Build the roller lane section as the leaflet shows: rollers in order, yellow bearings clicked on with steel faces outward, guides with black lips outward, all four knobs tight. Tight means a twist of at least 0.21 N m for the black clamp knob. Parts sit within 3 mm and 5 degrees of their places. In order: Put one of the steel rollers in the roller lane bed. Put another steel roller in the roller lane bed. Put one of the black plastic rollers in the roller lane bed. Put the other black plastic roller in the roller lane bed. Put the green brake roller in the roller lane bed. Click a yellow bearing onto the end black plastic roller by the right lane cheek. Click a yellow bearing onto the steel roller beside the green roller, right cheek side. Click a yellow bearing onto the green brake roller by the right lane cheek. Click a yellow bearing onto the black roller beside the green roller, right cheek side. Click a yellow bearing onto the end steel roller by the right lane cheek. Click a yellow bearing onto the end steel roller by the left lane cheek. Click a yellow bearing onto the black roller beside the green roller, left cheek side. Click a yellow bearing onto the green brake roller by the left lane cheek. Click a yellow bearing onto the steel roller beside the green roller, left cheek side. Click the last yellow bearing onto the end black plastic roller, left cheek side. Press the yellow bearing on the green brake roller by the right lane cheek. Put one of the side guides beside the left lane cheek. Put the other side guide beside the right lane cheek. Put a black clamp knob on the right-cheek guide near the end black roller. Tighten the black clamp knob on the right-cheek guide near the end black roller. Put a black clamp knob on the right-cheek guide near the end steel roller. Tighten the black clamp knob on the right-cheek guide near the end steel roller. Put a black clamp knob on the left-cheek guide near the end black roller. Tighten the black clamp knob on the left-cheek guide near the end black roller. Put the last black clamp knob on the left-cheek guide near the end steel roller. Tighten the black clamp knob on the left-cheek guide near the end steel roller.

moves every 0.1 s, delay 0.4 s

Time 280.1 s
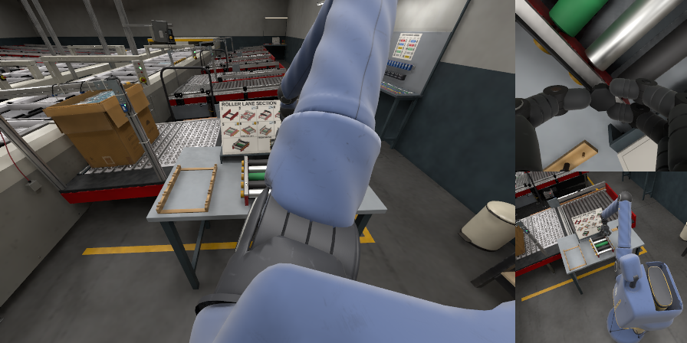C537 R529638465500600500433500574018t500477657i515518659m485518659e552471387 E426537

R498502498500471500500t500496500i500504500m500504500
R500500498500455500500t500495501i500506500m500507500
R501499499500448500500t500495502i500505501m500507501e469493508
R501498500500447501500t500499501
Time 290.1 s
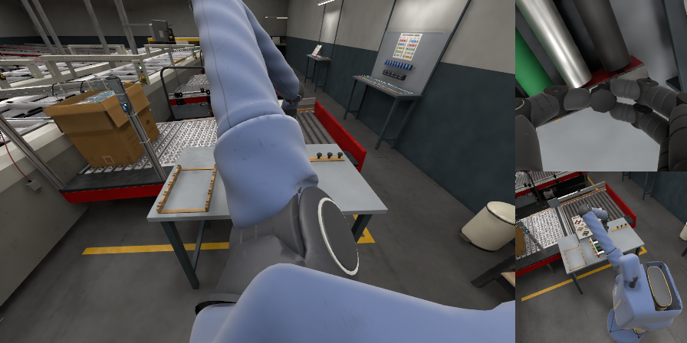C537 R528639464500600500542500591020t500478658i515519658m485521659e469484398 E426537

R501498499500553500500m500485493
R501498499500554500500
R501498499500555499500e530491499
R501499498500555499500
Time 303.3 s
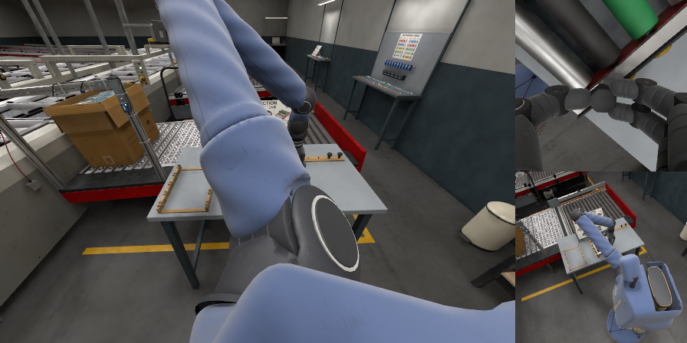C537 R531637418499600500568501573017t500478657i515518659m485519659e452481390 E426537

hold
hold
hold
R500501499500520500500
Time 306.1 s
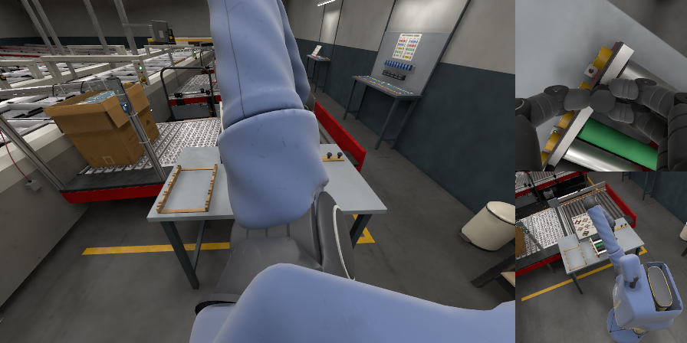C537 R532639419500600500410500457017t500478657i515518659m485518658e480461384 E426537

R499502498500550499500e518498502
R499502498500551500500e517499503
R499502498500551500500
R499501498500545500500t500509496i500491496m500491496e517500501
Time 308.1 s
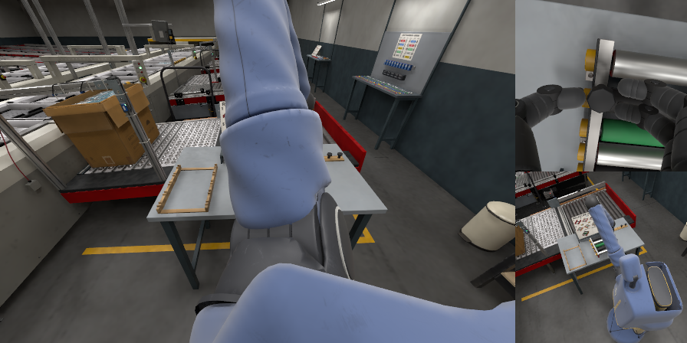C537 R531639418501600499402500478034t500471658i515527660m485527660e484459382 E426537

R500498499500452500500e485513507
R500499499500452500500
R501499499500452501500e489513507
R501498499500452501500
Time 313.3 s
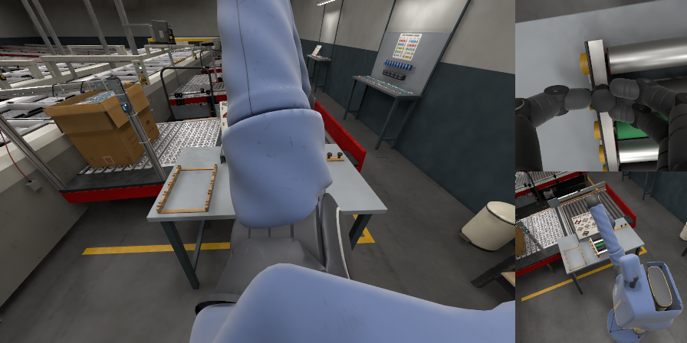C537 R532639418501600499402501522018t500478657i515518659m485519658e485458382 E426537

R499500498500535500500t500505498i500496499m500495499
R499500498500519500500t500499500i500501500m500501500
R499500498500502500500t500498500i500502500m500502500
R500500498500488500500t500497500i500503500m500503500
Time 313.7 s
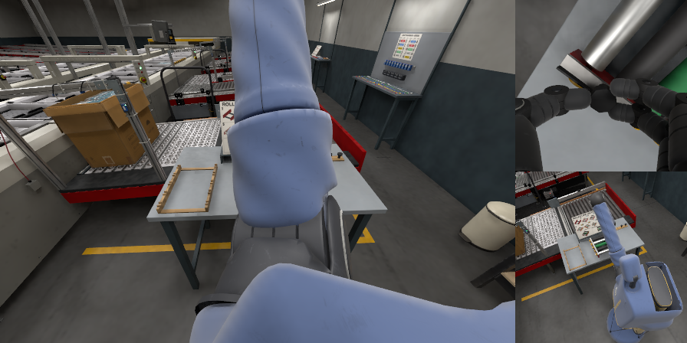C537 R532639418500600500443500582018t500478657i515518659m485519658e493455381 E426537

R500500499500472500500t500496500i500504500m500504500e489508508
R501499499500459500500t500495501i500506500m500505500
R501498499500453500500t500497501i500505501m500505501e483510508
R501498499500452500500
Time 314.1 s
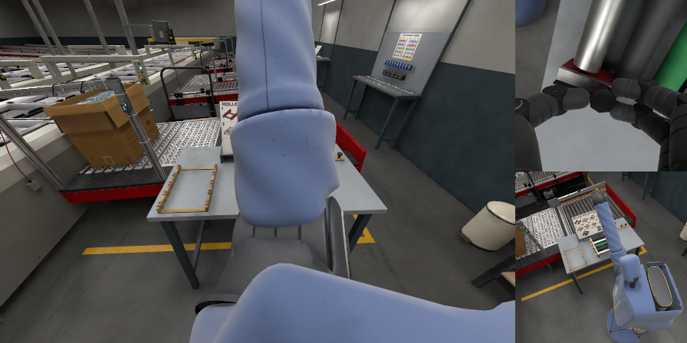C537 R531638418499600500461500592022t500476657i515520659m485521659e497453380 E426537

R501498499500452500500m500501501e484510508
R501498499500452500500
R501499500500452500500e486511508
R501499500500452501500e485512508
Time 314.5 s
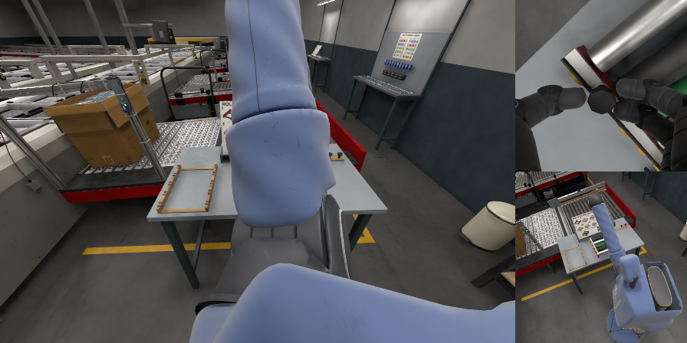C537 R531639418500600499416501554032t500472658i515526659m485526659e491455381 E426537

R501499500500452501500
R500498499500452500500e487511507
R500498499500452500500e485511508
R500498499500452500500
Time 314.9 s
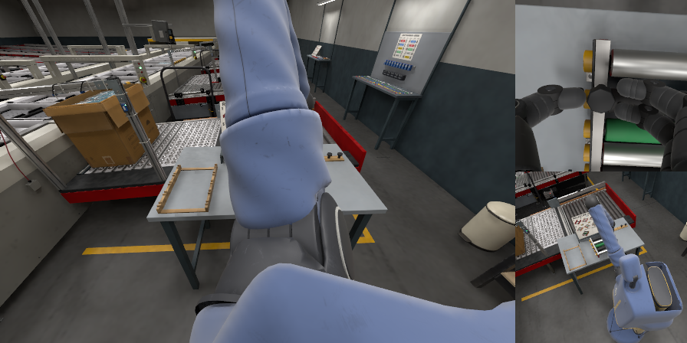C537 R531639418501600500401501485033t500471658i515527660m485527660e484458382 E426537

R501499499500452500500e489512507
R501499499500451501500e488513507
R501499498500452501500
R500498499500452500500e489512507
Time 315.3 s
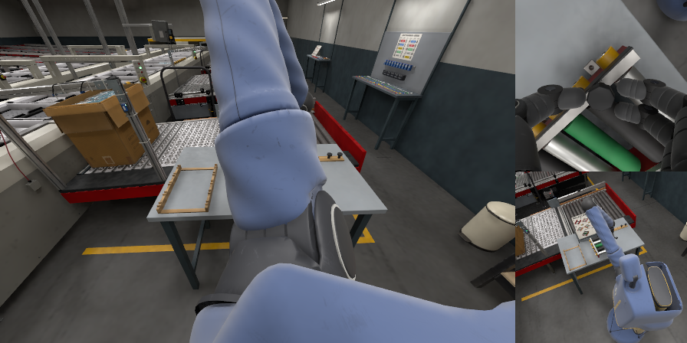C537 R531639419501600500435501424033t500471658i515527660m485527660e476462384 E426537

R500498499500452500500
R500499498500452500500e489513507
R501499498500452501500e489514508
R500498498500452501500
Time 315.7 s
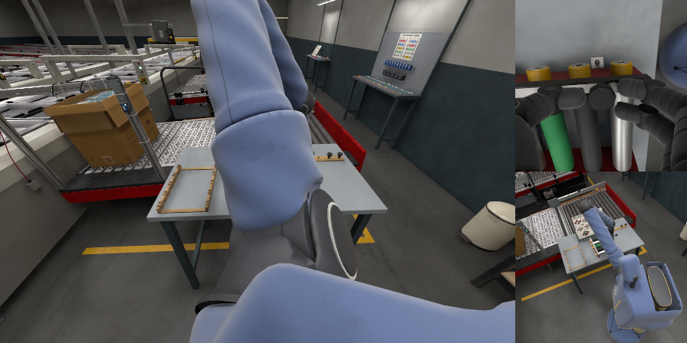C537 R531639419501600500502500400033t500471658i515527660m485527660e471465385 E426537

R500498498500452500500e491512506
R501499498500452500500
R501499498500452500500e491514507
R500498498500452501500
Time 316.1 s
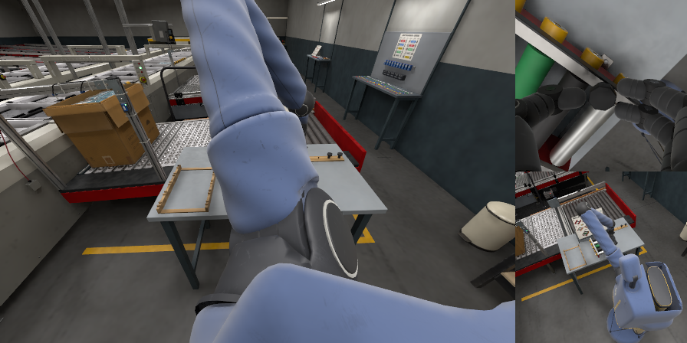C537 R531639419501600501567500426033t500471658i515527660m485527660e465470386 E426537

R501498498500453500500e492514507
R502499498500452500500
R501499499500452500500e492515507
R501498499500452500500
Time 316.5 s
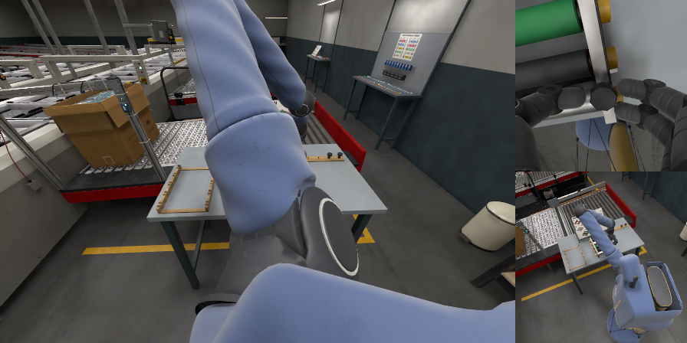C537 R531639418500600501599500489033t500471658i515527660m485527660e460473387 E426537

R501498498499456500500t500506500i500495500m500495500e493513506
R501498498499468500500i500490500m500490500
R501499499500483501500i500495500m500495500
Rt500503500i500499500m500499500
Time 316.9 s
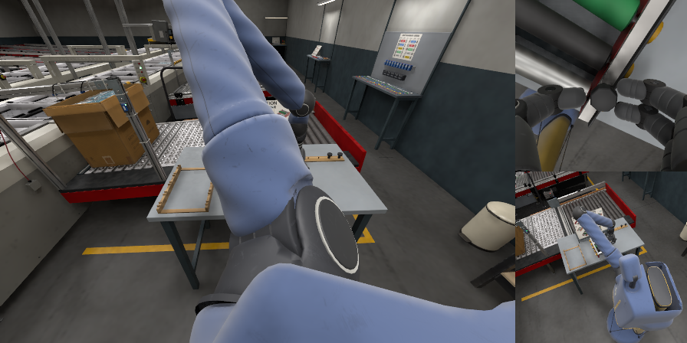C537 R531639418500600501582500557033t500471658i515527660m485527660e456478389 E426537

R501499498500499500500t500502498i500498498m500498498
Rt500509495i500491496m500492496
Rt500515491i500486493m500486493
R501499499500505500500t500515491i500485493m500486493
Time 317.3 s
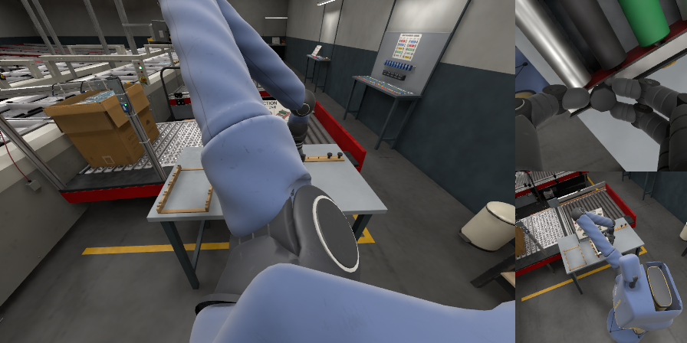C537 R531639418500600500553500585023t500476659i515522661m485522661e454481390 E426537

R501498499500522500500t500516491i500485493m500485493e505500502
R500498499501540500500t500516492e509496501
R500498499501548500500e512493500
R501498499500550500500e513492500
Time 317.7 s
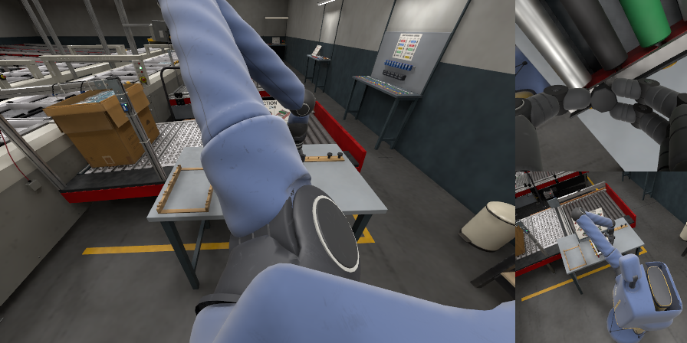C537 R531639418500600500553500585021t500478657i515521660m485521659e453481390 E426537

R501498499500550500500e513493500
R501498498500550500500e513493500
R501498498500550500500
R501499498500550500500e513493501
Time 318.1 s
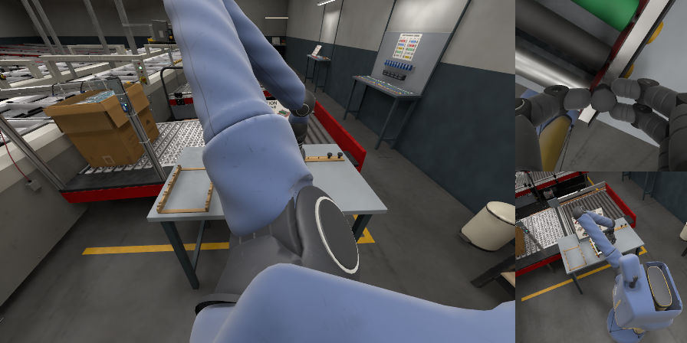C537 R531639418500600500591500541019t500478657i515520659m485520659e456478389 E426537

R501499498501550500500
R500499498501549499500e512494500
R500499497500550500500e512495500
R500499497500549500500
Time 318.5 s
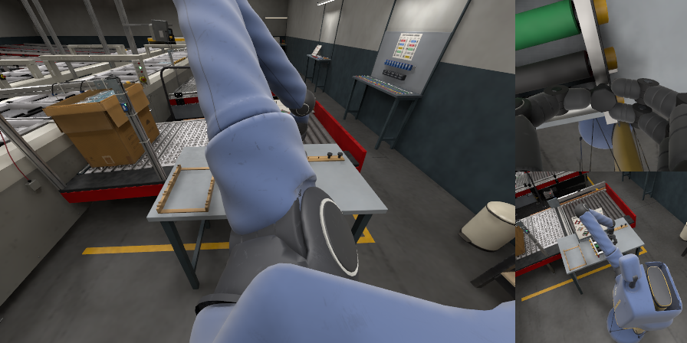C537 R531639418500600500595500468019t500478657i515520659m485520659e461473387 E426537

R500499497500550500500e515494500
R500499497500550500500
R500499497500550500500e514495501
R500499497500550499500
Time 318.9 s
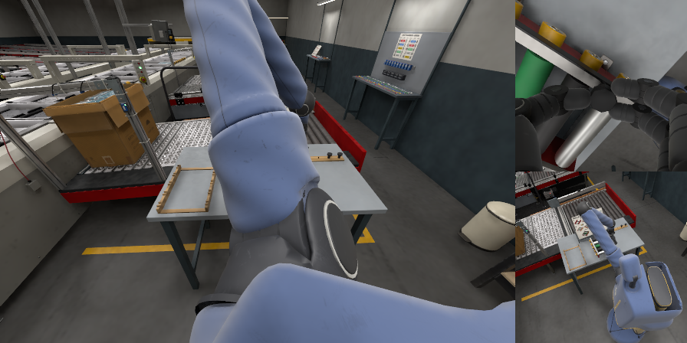C537 R531639419500600500557500418019t500478657i515520659m485520659e466469386 E426537

R499499497500549499500e514495501
R499499497500550500500e516495501
R499499497500550500500
R499499497500550500500e516496500
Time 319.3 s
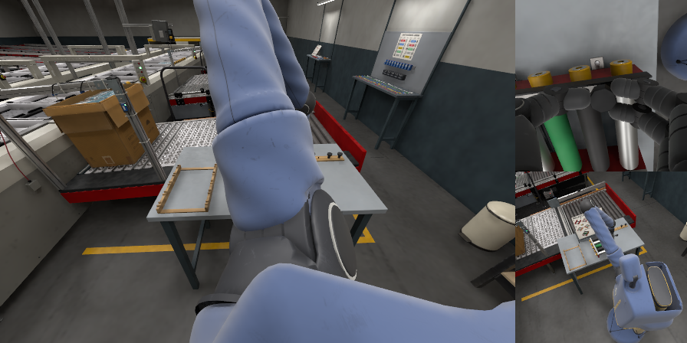C537 R531639419500600500477500403019t500478657i515520659m485520659e473465385 E426537

R499499497500549500500
R499499497500549500500e516497501
R499499497500550500500
R499499498500550499500e516497501
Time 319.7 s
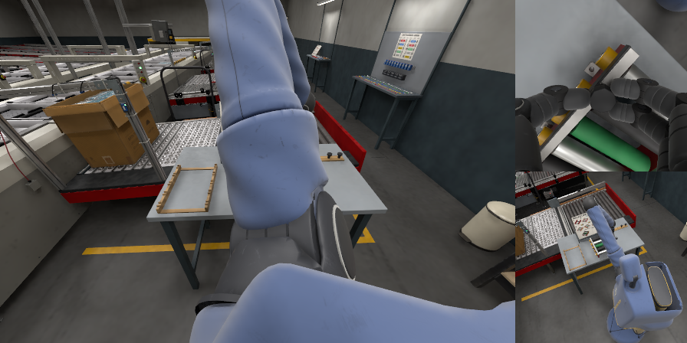C537 R532639419500600500422500437019t500477657i515520659m485520659e479461384 E426537

R499500498500549499500e515498501
R498500498500549500500e516498501
R498499498500550500500
R499500498500550500500e518498501
